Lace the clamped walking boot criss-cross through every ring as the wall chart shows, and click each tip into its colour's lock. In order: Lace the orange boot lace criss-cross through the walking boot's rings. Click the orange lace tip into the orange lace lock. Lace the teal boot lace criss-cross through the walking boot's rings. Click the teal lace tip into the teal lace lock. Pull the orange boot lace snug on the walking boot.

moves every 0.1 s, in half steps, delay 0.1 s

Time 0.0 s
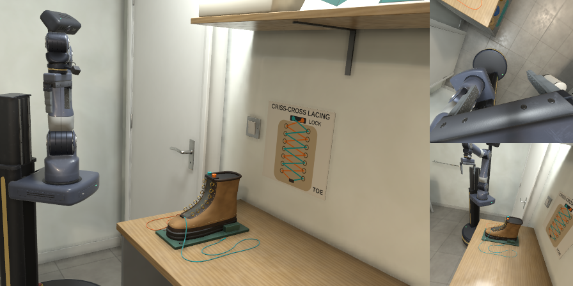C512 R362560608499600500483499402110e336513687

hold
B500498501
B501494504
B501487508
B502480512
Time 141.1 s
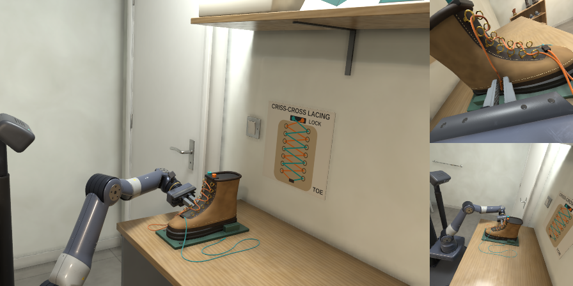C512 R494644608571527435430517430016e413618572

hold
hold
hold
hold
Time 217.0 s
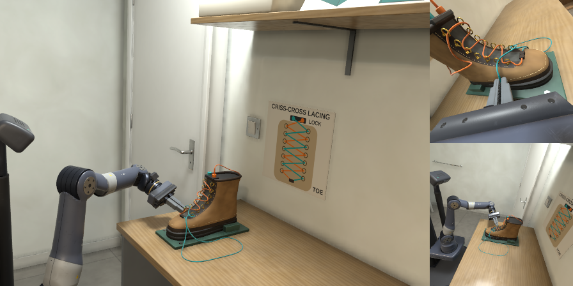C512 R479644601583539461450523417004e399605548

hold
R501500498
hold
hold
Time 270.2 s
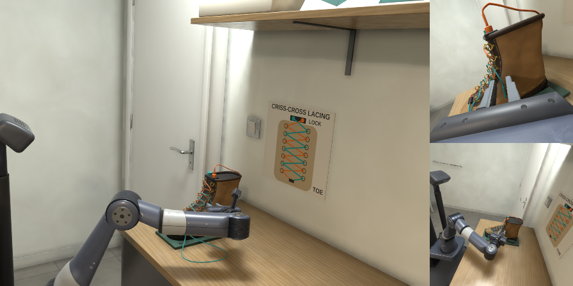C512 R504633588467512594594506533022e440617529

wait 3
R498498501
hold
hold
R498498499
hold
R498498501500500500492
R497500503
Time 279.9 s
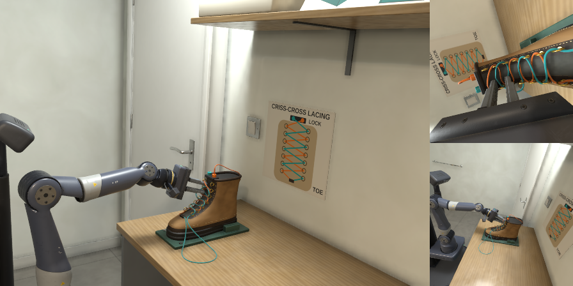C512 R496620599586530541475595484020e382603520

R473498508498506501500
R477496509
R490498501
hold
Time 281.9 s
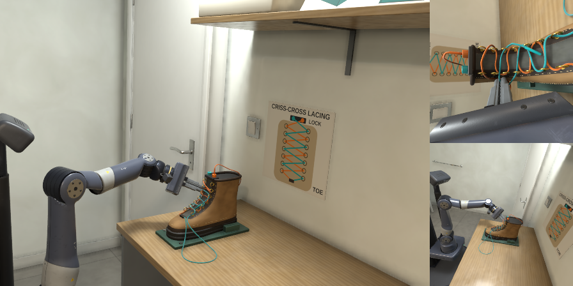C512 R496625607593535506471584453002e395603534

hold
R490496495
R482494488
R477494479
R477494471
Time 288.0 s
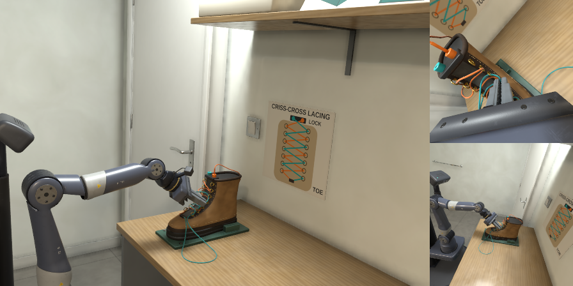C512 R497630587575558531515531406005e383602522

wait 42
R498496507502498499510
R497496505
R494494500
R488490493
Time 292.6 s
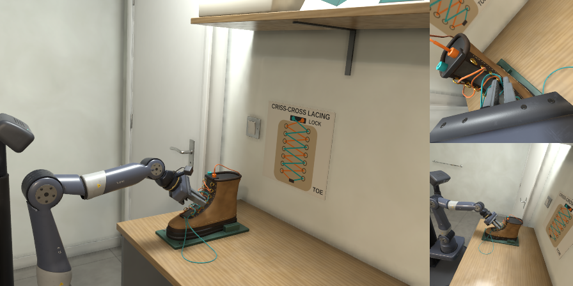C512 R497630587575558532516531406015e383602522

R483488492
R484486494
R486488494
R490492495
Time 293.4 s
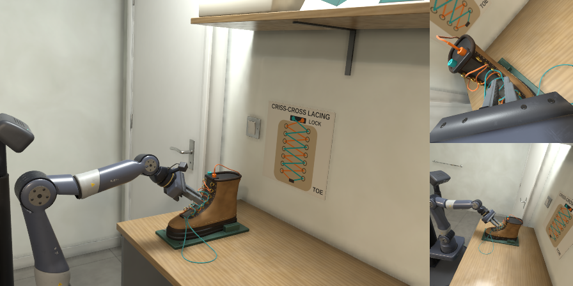C512 R492627586575557532516531406015e380603519

hold
R502500493506488505500
R505498488509476508500
R506496486510470507500
R505496490510470507500
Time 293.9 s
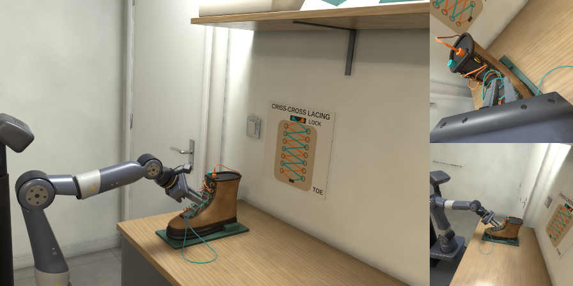C512 R493627584567559546528537412015e379603521

R507496490512468507500
R508498491512466507500
R510498493515456510500
R513498496518444513500
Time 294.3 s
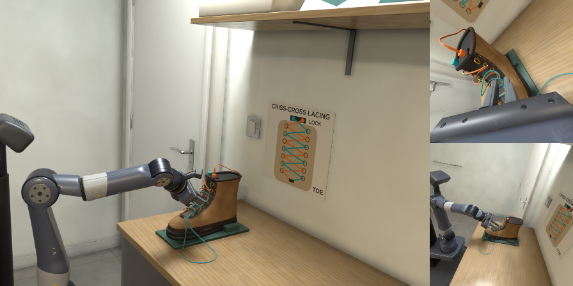C512 R495626582547557568548548427015e386602525

R518498499521438515500
R518500503523436514500
R518502503523436514500
R516502504521438515500
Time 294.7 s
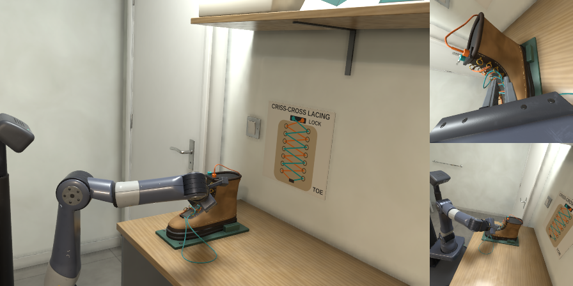C512 R499626582502547588569564465015e414605527

R511504503516452512500
R507504502511466509500
R502500501506482505500
R501500502
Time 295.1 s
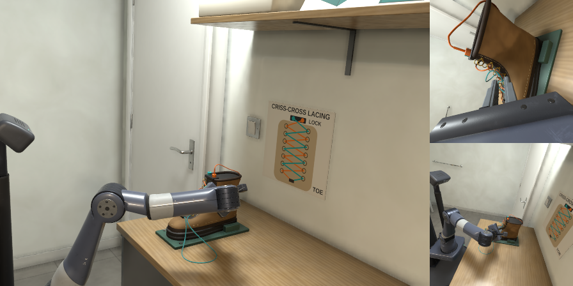C512 R501627582475538589570571489015e432612528

hold
hold
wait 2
R496502507504498501500
R492508515506496500500
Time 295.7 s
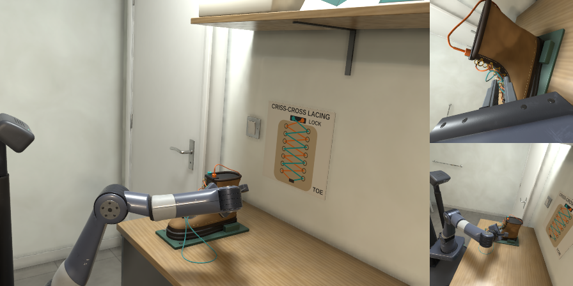C512 R501627583475538589570571490015e432612528

R489510520506494500500
R489510520506496500500
R492508517504498501500
R493504512
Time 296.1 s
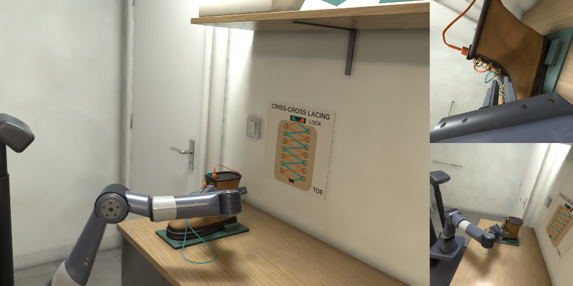C512 R499629587472533590570571496015e432612529

hold
hold
R500498500500500500485
hold
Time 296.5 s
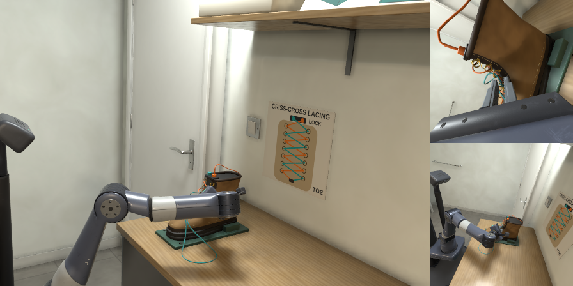C512 R498630588471533590570571496014e431612529

hold
hold
hold
hold
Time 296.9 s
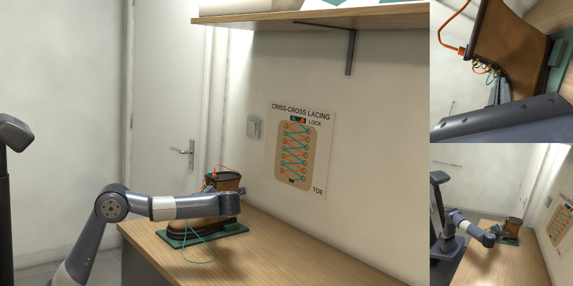C512 R498630588471533590570572496002e431612529

hold
hold
R498498499
hold
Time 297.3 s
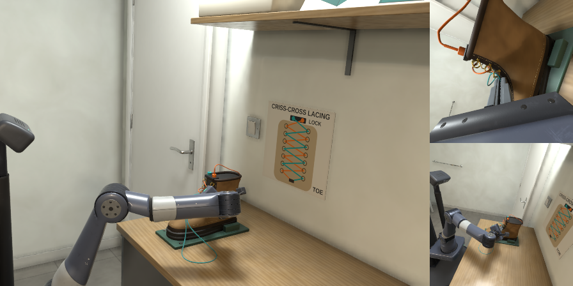C512 R498630588471533590570572496002e431612529

hold
hold
hold
R496494495
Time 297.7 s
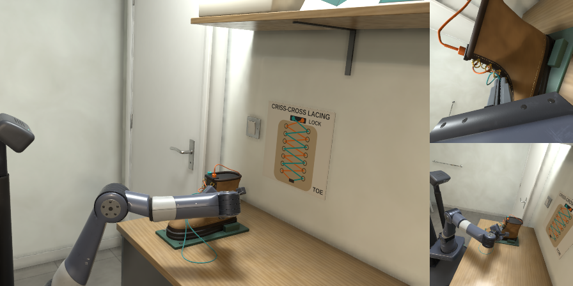C512 R498630588471533590570572496002e431612529

R496488487
R500484477
R504484472
R506486471
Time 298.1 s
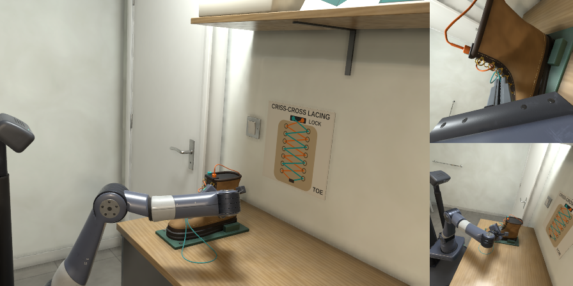C512 R498627585471533590570571496002e431612528

R507486473
R503490482
hold
hold
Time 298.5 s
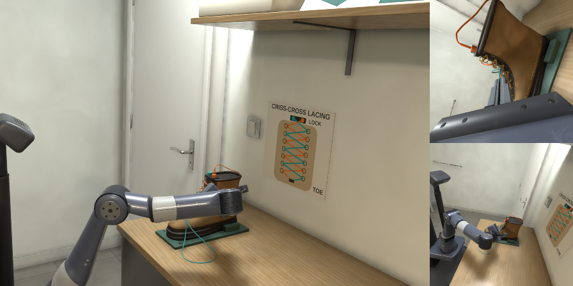C512 R499625581471533590570571496002e432613527

hold
hold
hold
R501502498505498488500
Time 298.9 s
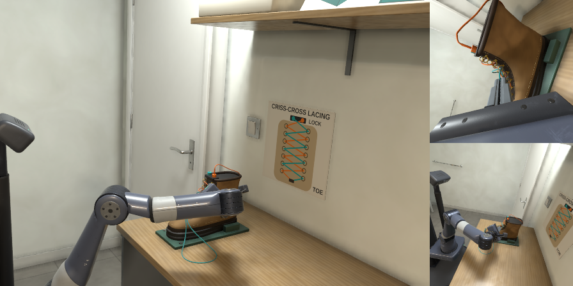C512 R499625581471533590570572496002e433613527

R505506496510494476500
R509510493516492462500
R511516495519492451500
R510518497520490446500
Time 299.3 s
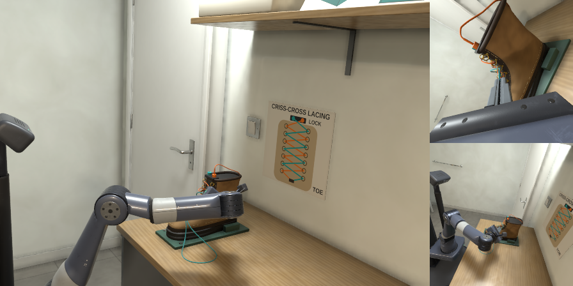C512 R501627580474531592584554506002e432613526

R509518502520490446500
R507520510522490446500
R503520518521490448500
R498520523516490456500
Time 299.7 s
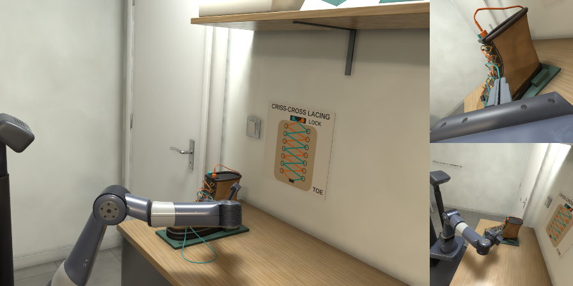C512 R503631581478527594597520517002e432613526

R496518524515492465500
R497514520509496481500
R497508511502500493524
R497502505
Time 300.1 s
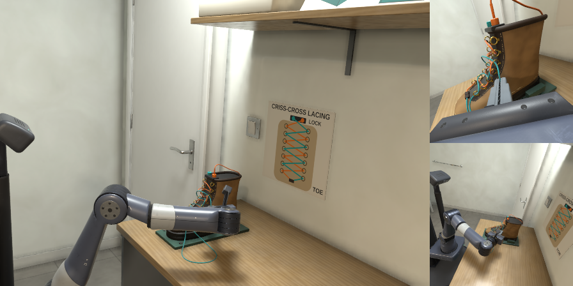C512 R503635586479522595597492524002e432612528

hold
hold
hold
hold
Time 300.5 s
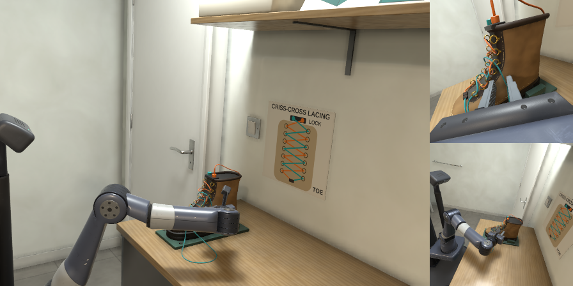C512 R503636586479523595597492523026e432612528

hold
R498496501
R499492502
hold
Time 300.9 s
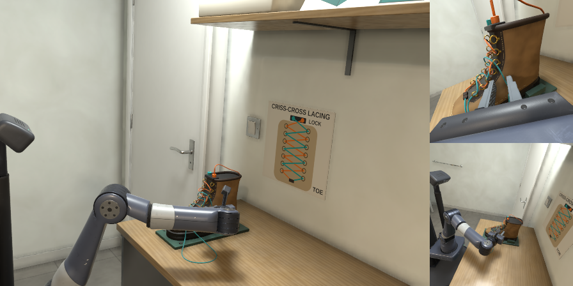C512 R503635587479523595597492523026e431612528

hold
hold
R503508497497492505492
R507520496495484512500
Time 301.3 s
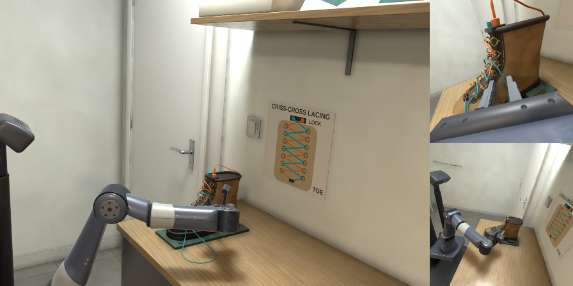C512 R503635587478523595597492524025e431612528

R510528499494478516500
R511530501492476517500
R509526502494480514500
R504518501495486510500
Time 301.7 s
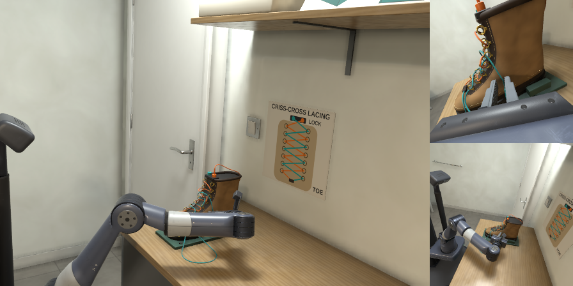C512 R505641587461524589592505539018e443620529

R500508500497492505500
R498502501
hold
hold
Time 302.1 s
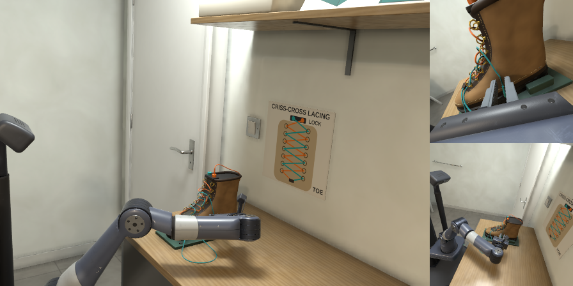C512 R506643587455524586589509544018e448623530

hold
R497500503500500500496
R495500506
R494500508
R494500508
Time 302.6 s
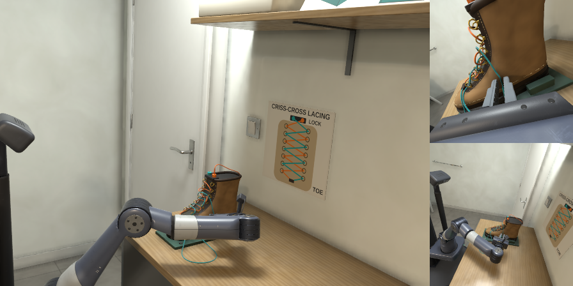C512 R505643587455524586589509544014e448623531

R494500508500500500487
hold
hold
hold
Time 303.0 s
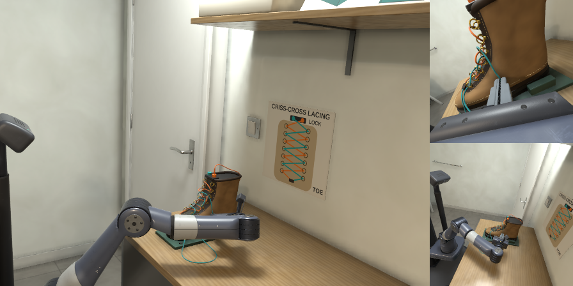C512 R505643587455524586589509544002e448623531

hold
hold
R501498502499504502500
R504492493495508504500
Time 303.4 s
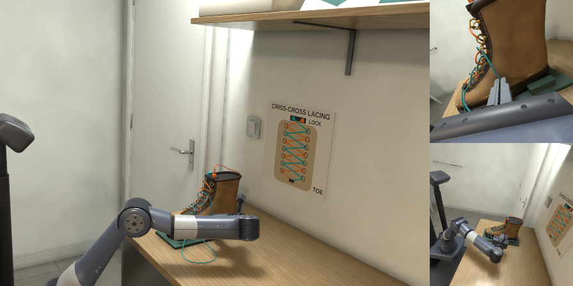C512 R505643587456524586590510543002e448623531

R502480479486522510500
R499470467476536519500
R494462464469544523500
R494462464465548525500
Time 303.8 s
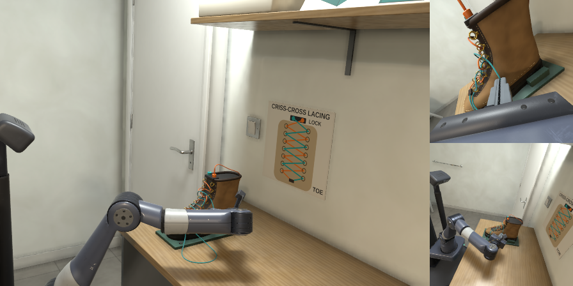C512 R505638583470531590594524523002e441618528

R493462467466550526500
R493462467466550526500
R492464471468550528500
R490464474470552527500
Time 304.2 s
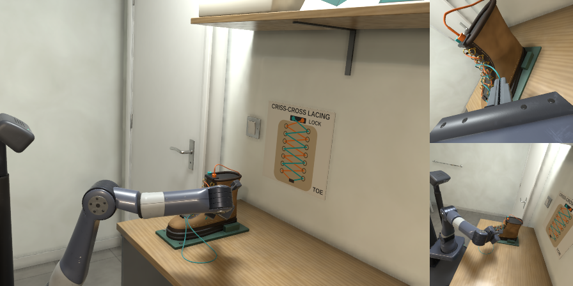C512 R504630575496551586588543479002e424609526

R488468479473554529500
R484470482477556528500
R482472487481558528500
R478474490483558528500
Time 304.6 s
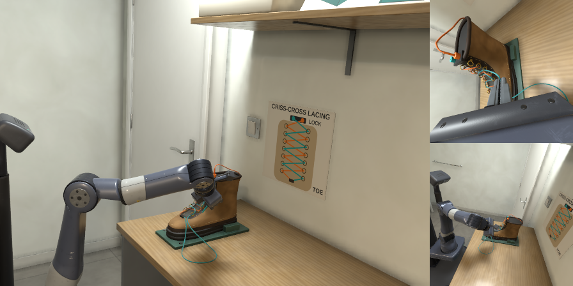C512 R501623570519569570554552434002e408604527

R479474493487558527500
R479474493490560524500
R479476498495560520500
R476476505503560516500
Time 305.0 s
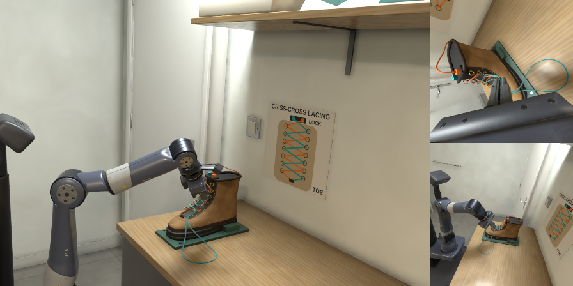C512 R496617569534578552510552415002e399603527

R476476511512562511500
R475478515518562505500
R478482519523562500500
R483488521527558494500
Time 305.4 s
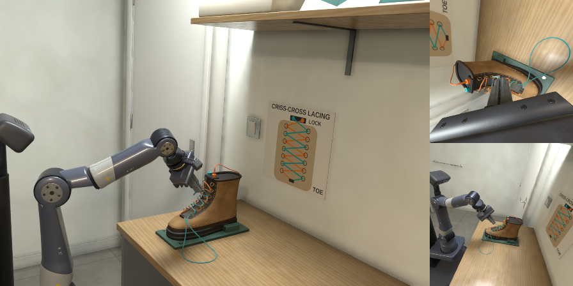C512 R491613572550575543474560425001e390602526

R491498527530556487500
R498508530531552485500
R501512527529540483500
R506514521522528483500
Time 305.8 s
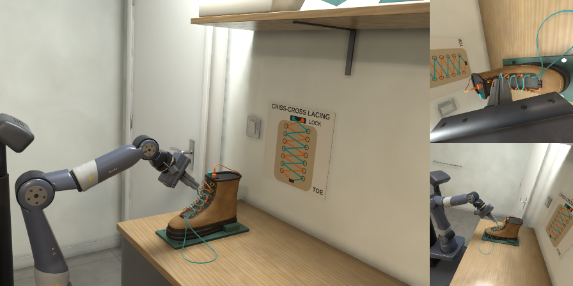C512 R490613578573560533456578454002e379603520

R507514519520524484500
R509514518519522486500
R509512518517520487500
R511514516513516488500
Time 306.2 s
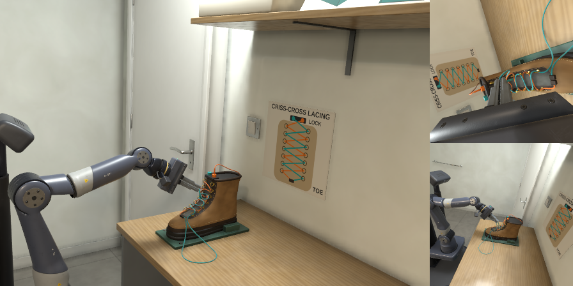C512 R492616583585546527460588474002e377604516

R511514516513516488500
R511512516513516488500
R516512518512514490500
R520512519510512491500
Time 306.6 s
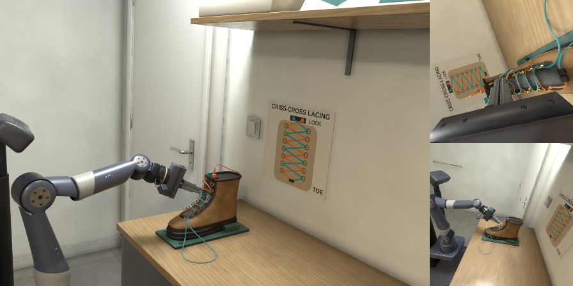C512 R494619586591535520467593487001e379603516

R519510515507508494500
R513504511
hold
R502500499
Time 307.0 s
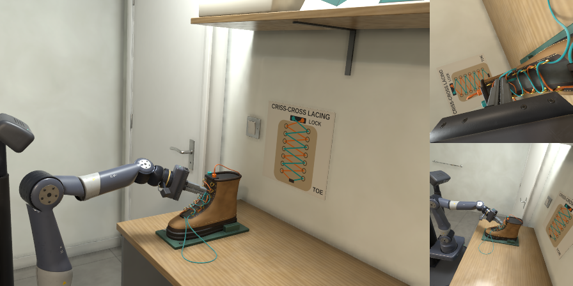C512 R498621590593531518470595492001e384602520

hold
hold
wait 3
R502500499
hold
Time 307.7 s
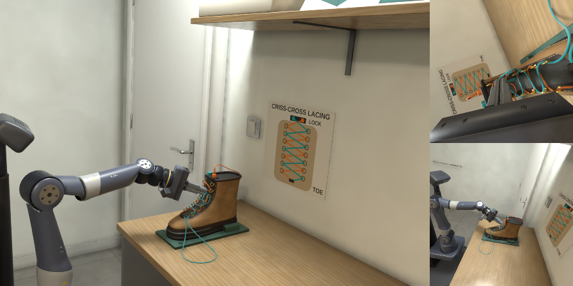C512 R498621590593531518469595492001e384602520

hold
hold
R489496497
R477492494498500501500
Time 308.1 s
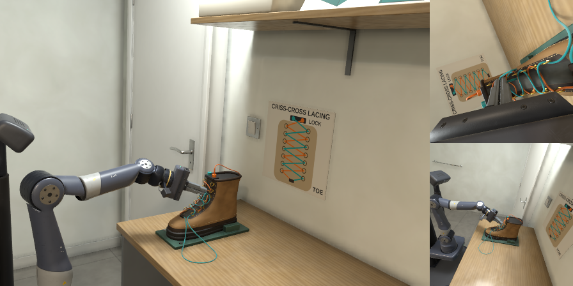C512 R498621590593532517469595492001e383603520

R467494501484502503500
R462500511468506505500
R460508522456508506500
R467514528448508509500
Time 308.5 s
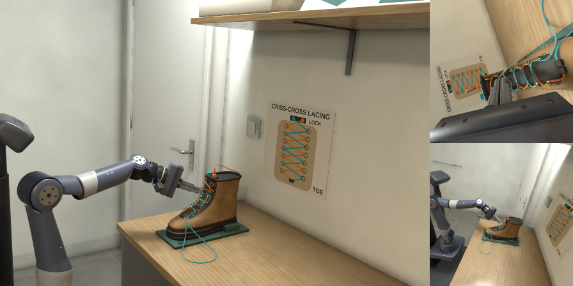C512 R491620590593535511467593481001e384603519

R473518531443508510500
R477522529441510511500
R483524528441510511500
R489524528441510511500
